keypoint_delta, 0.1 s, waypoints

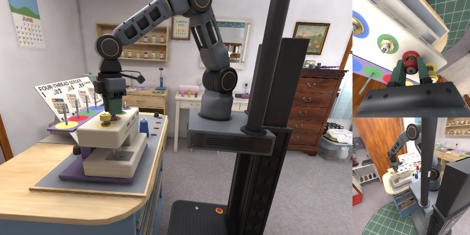R -202 168 540, 0 100 0, 70 0 -71, 28. Base. Camera 406, 2 33 94, 100 -5 0

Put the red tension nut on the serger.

R500501499495501508505501493 B500500500
